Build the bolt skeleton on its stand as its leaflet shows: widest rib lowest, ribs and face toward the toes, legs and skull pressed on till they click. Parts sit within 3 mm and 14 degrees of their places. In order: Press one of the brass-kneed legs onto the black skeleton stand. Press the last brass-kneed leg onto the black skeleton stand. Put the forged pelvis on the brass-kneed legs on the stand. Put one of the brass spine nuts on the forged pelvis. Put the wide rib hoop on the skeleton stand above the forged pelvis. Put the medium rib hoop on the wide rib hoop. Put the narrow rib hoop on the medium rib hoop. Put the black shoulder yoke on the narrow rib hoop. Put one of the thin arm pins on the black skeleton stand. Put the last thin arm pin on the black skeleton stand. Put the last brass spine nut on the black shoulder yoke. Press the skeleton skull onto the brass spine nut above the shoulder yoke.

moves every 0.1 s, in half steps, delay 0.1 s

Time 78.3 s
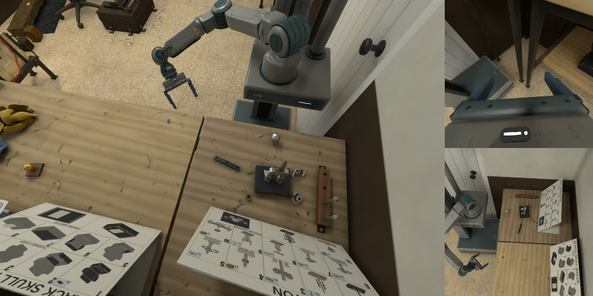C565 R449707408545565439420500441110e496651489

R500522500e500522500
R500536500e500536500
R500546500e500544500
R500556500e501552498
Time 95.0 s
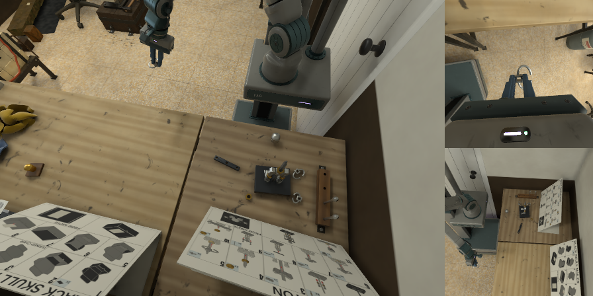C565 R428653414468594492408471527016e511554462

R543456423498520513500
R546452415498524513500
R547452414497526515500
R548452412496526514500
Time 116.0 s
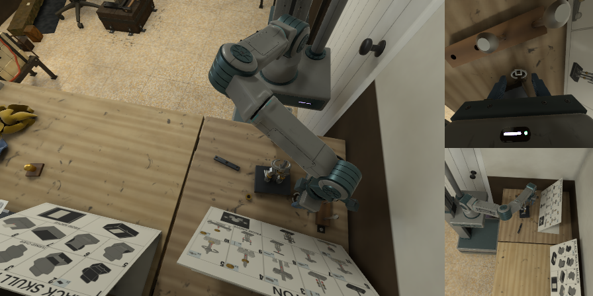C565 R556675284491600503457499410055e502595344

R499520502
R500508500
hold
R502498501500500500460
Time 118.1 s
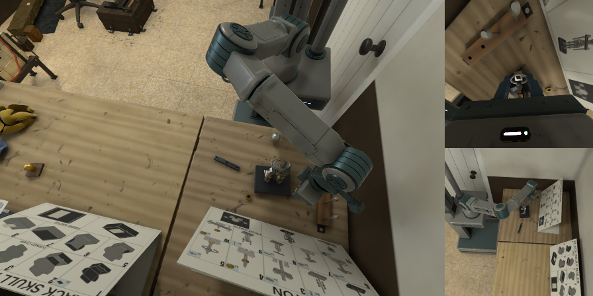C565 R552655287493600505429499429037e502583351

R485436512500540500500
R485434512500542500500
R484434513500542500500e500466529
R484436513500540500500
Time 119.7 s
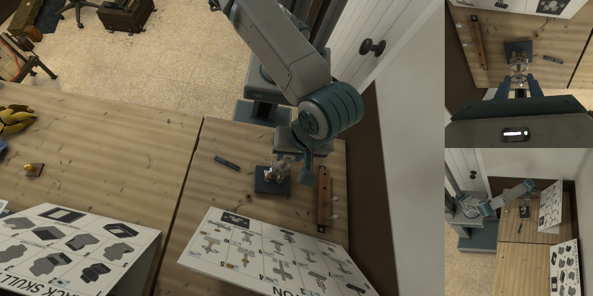C565 R537626300500600509400500510037e500562375

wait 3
R500508500502502501500
R499516502e494510494
R499522502
R500520500
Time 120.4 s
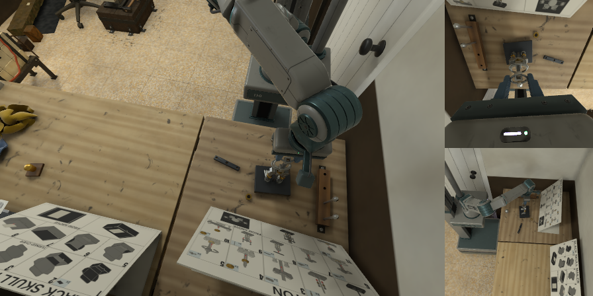C565 R537628301500600509401499511037e499563374

R500518500
R501518498
R500512500
hold
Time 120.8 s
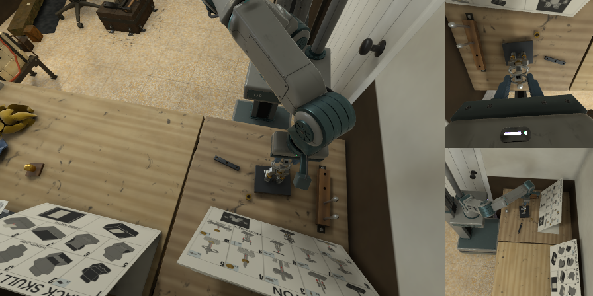C565 R537631301500600509401499510037e498564374

hold
hold
R500518500
R500534500
R500536500
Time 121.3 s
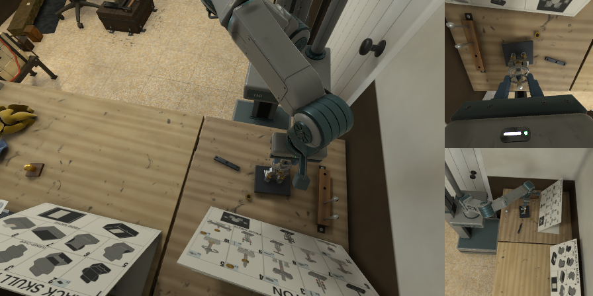C565 R537635301500600509401499510037e498565373

R500524500
R500512500
hold
hold
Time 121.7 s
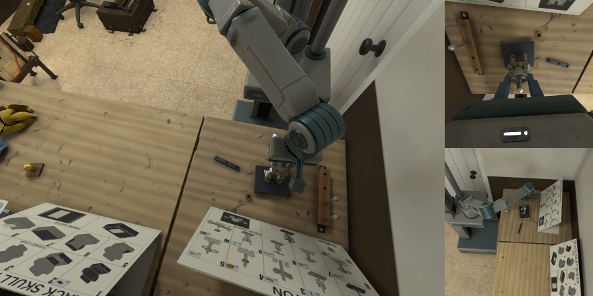C565 R537638301500600509401499510037e497566372

R500500500500500500514
R500500500500500500509
hold
hold
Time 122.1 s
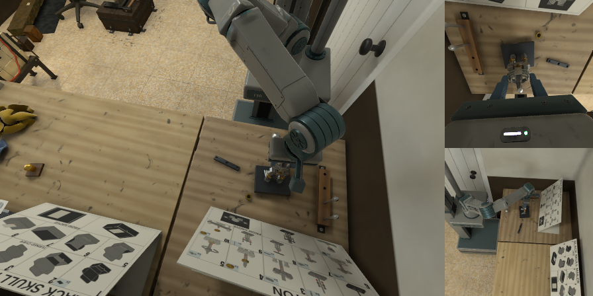C565 R537638301500600509401499510046e497566372

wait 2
R499472497
R496448499500500500512
R484444518494506501500
R467464543489510502520e485466574
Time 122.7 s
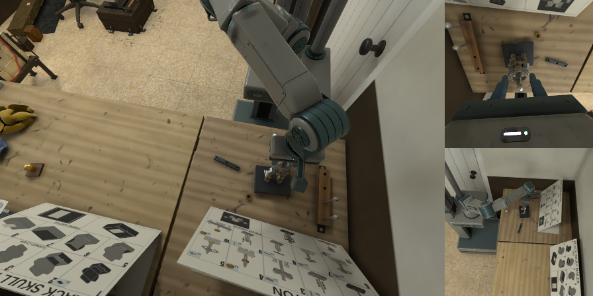C565 R536632301500600509401499511058e498563376

R447494563481516504500e473466604
R437524571478518505513
R430550564477520506500
R426566547476520508509
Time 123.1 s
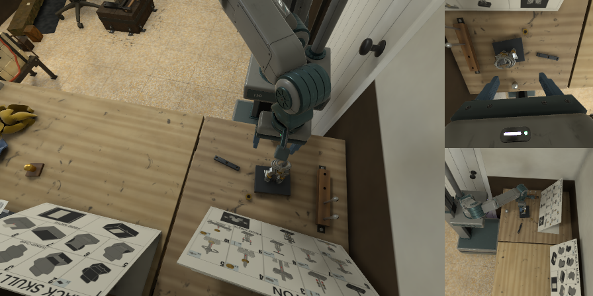C565 R526632313497600496402498521087e493557397

R425578523476520508500
R425584506476518508507e483508534
R426588492478518507500e482514512
R426590490478518507506e485514497
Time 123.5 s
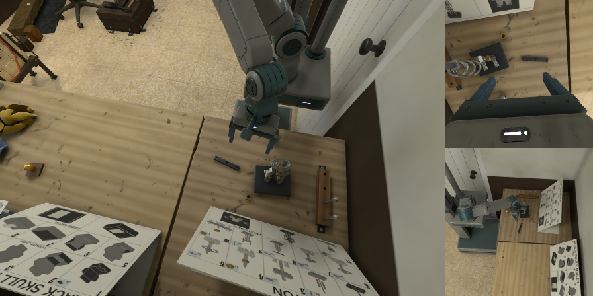C565 R511648317490598480406498534103e490557406

R433590489480518508500e487516487
R442586491481516507500e485520478
R461574494487510506500e483524475
R479558496
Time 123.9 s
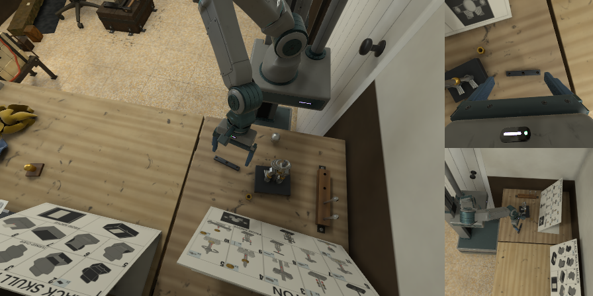C565 R498666316483594469411499545109e487561403

R494534498
hold
hold
R500500500
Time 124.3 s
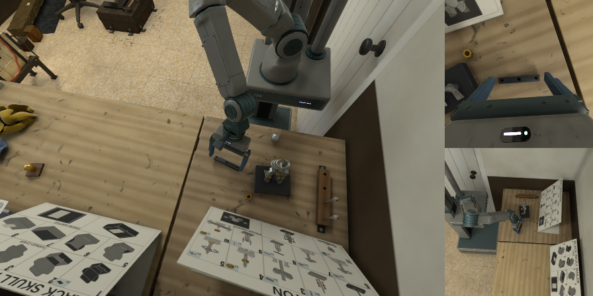C565 R497672315482593468411499546109e485563400

hold
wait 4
R500510500
R500522500500502500500
R501528498
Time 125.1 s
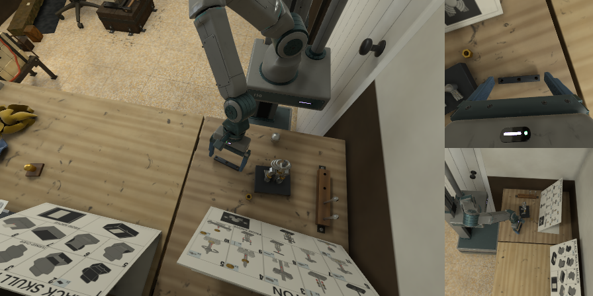C565 R497674315482593468411499546109e485564399

R502526501
R502516501
hold
hold
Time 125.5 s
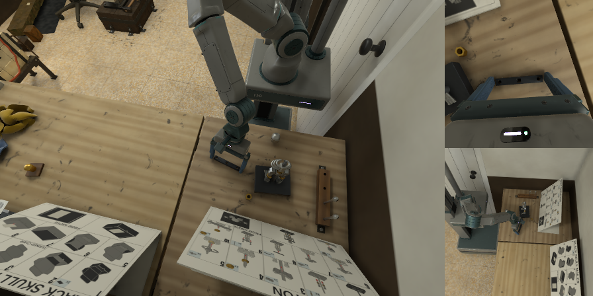C565 R497677315482593468411499546109e484566397

hold
R500500500500500500460
R500500500500500500460
R500500500500500500490
R500500500500500500490
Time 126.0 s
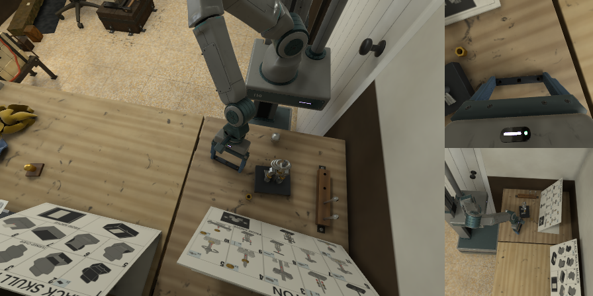C565 R497677315482593468411499546102e484566397

R500500500500500500490
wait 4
R502472501
R507442500500498500500e524466530
R522414503499492502500e536452540
R540406505500488500500e538452544
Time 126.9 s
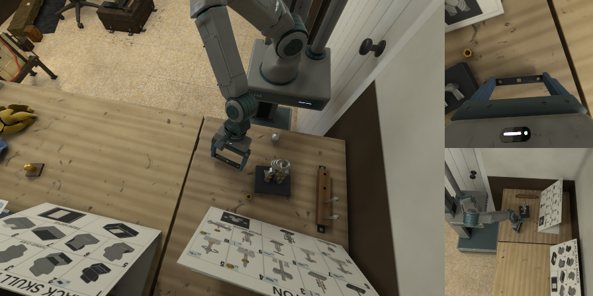C565 R499668316482593467411498545102e488561402

R553400506500486500500e541452546
R561400506500484500500
R561400506500482500500
R562402504500482500500
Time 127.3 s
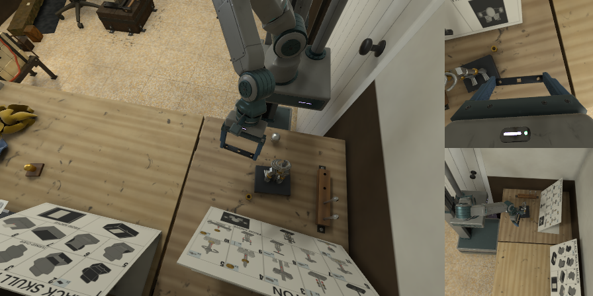C565 R510648317485593466406498535102e496552411

R563404496501482498500
R566408486501482498500
R569418464501480498500
R571430443500480500500
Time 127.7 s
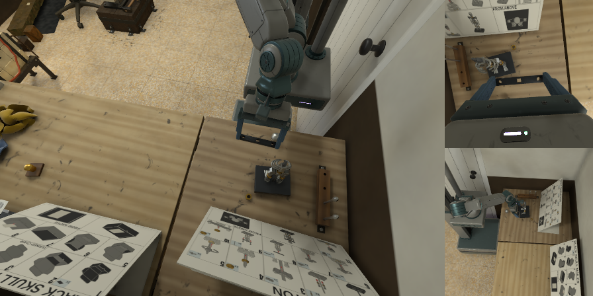C565 R523630314490593465403498523102e499550413

R568448425500482500500
R561464421500484500500
R545492439498488499500
R528512461
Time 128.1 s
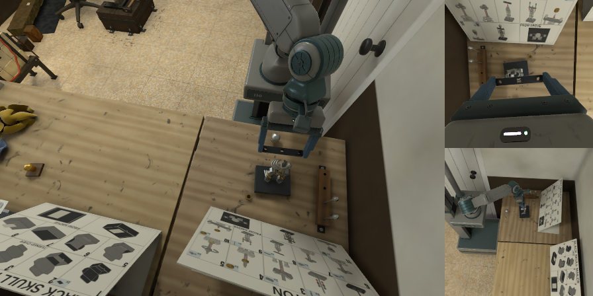C565 R535622299494593464401498512102e501550398

R511516483497498501500
hold
hold
hold
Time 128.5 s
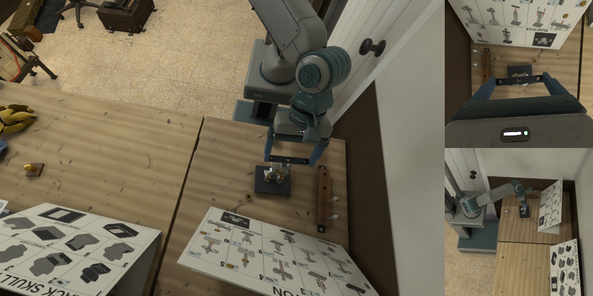C565 R537624297494593463401498511102e502550396

hold
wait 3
R502508501
R502516501501498498500
R502520501
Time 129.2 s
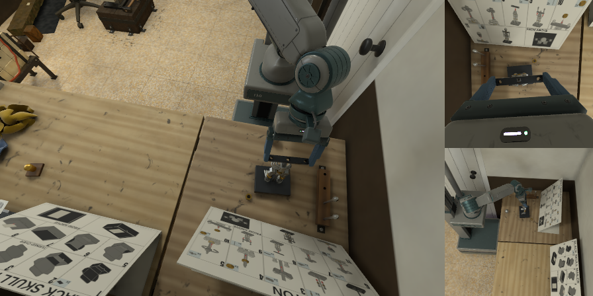C565 R537625297494593463401498511102e502551395

R500518500
R500518500
R500518500e494506494
R499512502e495504497
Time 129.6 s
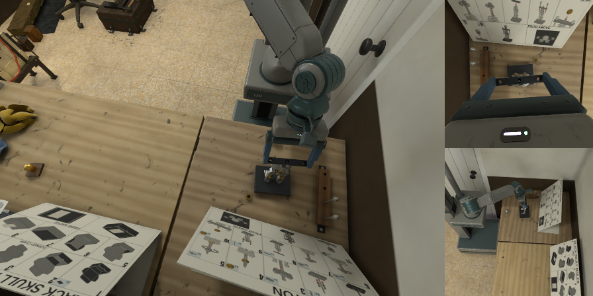C565 R537629297495593464401498510102e501552394

Re497502498
R500500500
hold
hold
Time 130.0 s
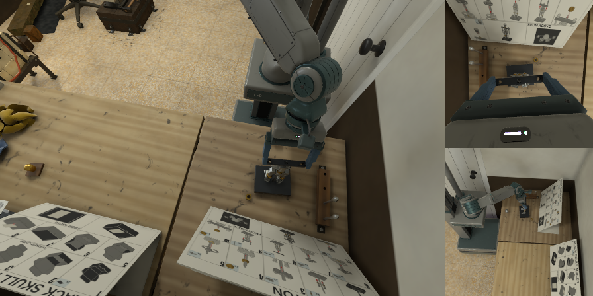C565 R537631297495593464401498510102e500552394

R500506500
R500514500
R500518500
R500516500
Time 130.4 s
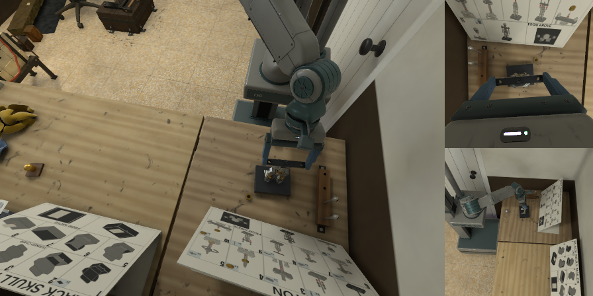C565 R537632297495593464401499510102e500552393

hold
hold
hold
R500500500500500500514
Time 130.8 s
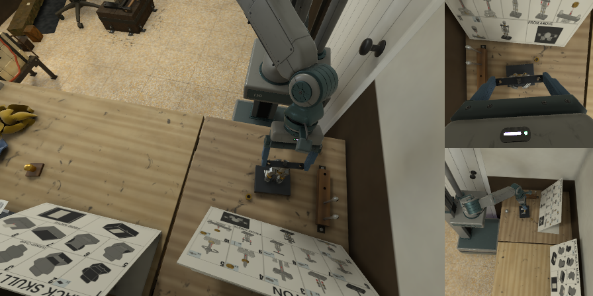C565 R537634297495593464401499510102e500552393

R500500500500500500507
hold
hold
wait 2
R500474507
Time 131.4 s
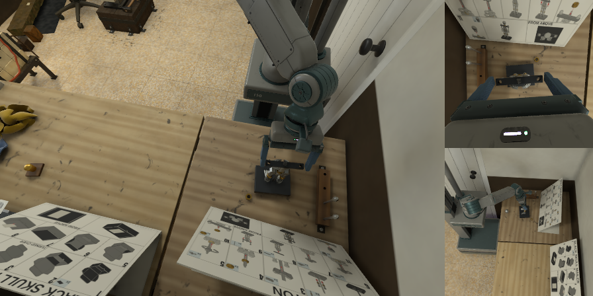C565 R537634297495593464401499510109e500552393

R506450513500500500484
R526436505500498500500
R550448485500496500467
R576472464502492501500
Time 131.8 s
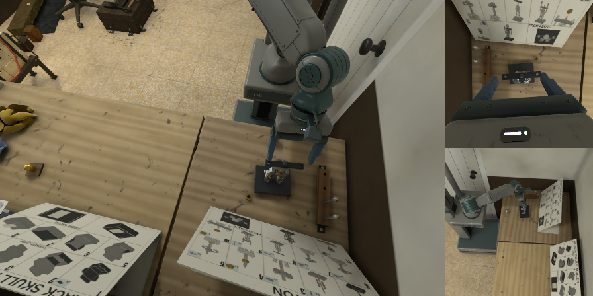C565 R541624298495593463400499509067e503550394

R589498451503492499483
R594522447503490499500e535518410
R592540448501490498488e532526407
R586554453500490500500e532532411
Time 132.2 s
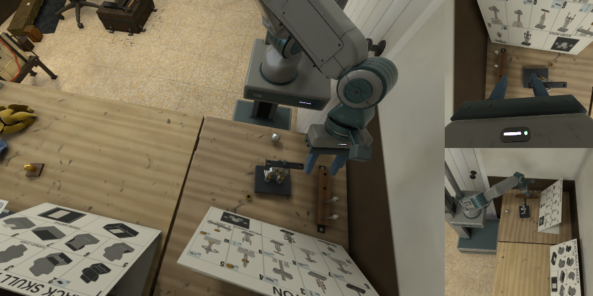C565 R559627288498594465400499502038e510553378

R579564456500490500492
R571572461502490501500
R561574466500492500500
R540568479500494500500
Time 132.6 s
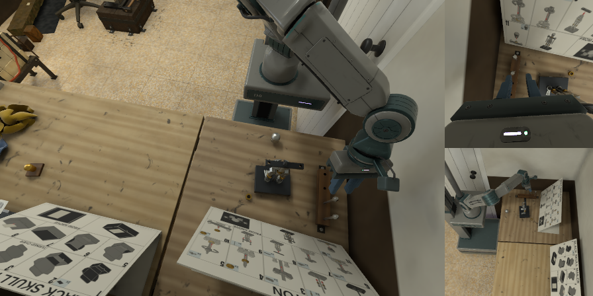C565 R574640279500594466400498496030e517560361

R519556489
R504532498
hold
hold
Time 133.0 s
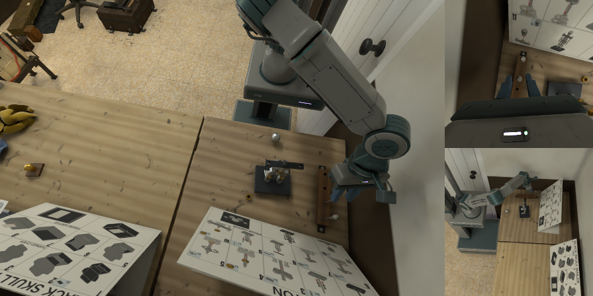C565 R576648278500594466400498495030e518563357

hold
hold
R500500500
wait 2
R500514500
R500526500
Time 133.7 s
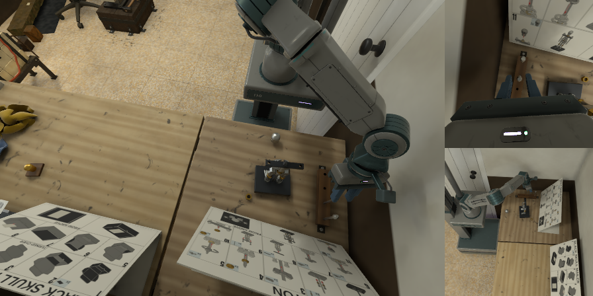C565 R576648278500594466400498495030e518563357

R500532500
R499528502
R499518502
hold
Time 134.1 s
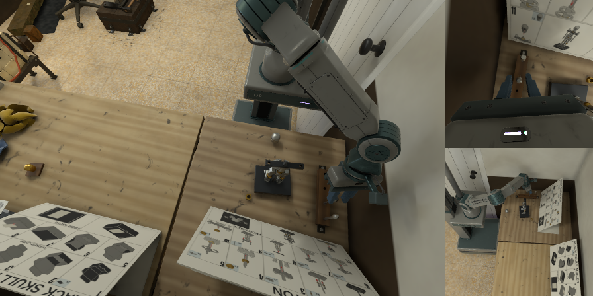C565 R576654278500594466400498494030e518565355

hold
R500500500501500498470
hold
R500500500
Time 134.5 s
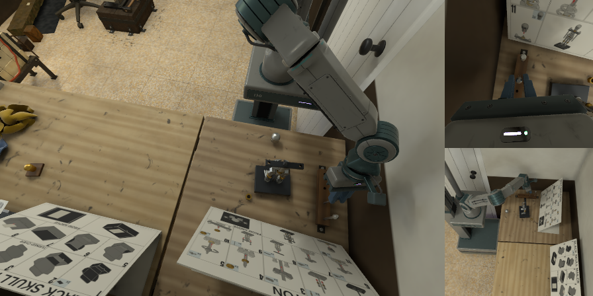C565 R576654278501594466400499494013e518565355

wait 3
R500476500
R497450501
R488426507500502500500e489474531
R476420515500504500500e484470542
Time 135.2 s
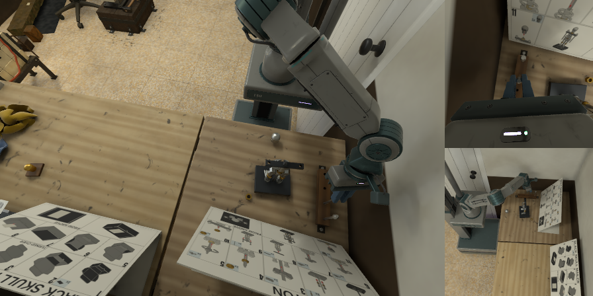C565 R576648278501594466400499494012e517562358

R458418525500506500500e479464558
R445418533500508500500e476462570
R437418538500510500500
R437418538502510501500
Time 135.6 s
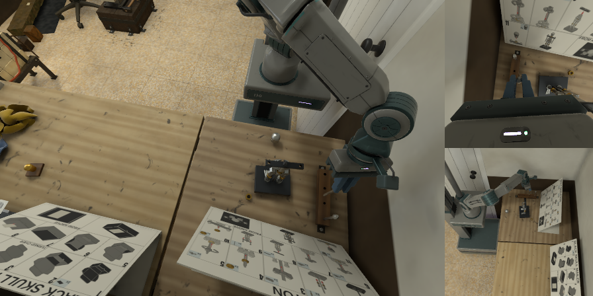C565 R567631284499594466400499499012e513555372

R438418536502510501500
R438418536500510500500
R438420536500510500500
R442426534502508501500
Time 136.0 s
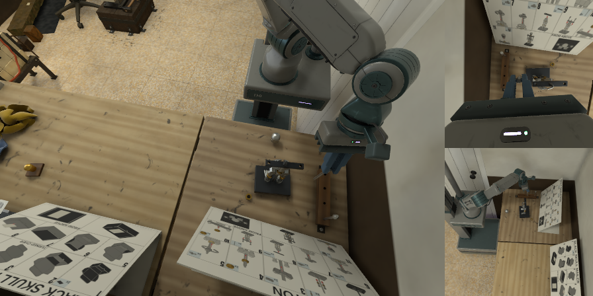C565 R555615291497594466400499506013e510549387

R458458525503506499500
R472490517
R486506507500502500500
hold
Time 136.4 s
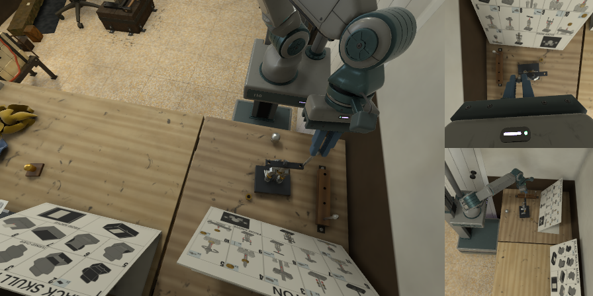C565 R547608296496594467400499510013e508548393

hold
hold
hold
hold
R501506503
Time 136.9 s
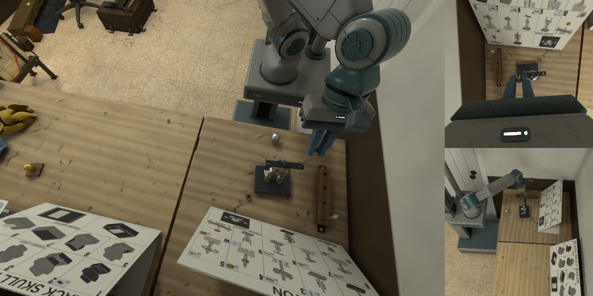C565 R547608296495594467401499510013e508547393

R501512503500498500500
R501514503
R500514500
hold
